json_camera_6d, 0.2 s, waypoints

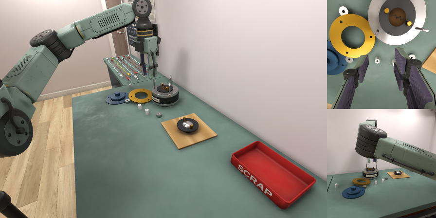R -67 -163 704, 4 84 54, 76 32 -56, 43. Base. Camera 403, -4 -84 -54
{"arm": {"position": [-0.067, -0.163, 0.704], "rotation": [0.646, -0.435, 0.627, 0.762, 0.324, -0.561], "gripper": 0.043}, "base": [0.000, 0.000, 0.000]}

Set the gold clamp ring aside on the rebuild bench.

{"arm": {"position": [-0.085, -0.171, 0.718], "rotation": [0.912, -0.245, 0.328, 0.408, 0.486, -0.773], "gripper": 0.043}, "base": [0.000, 0.000, 0.000]}
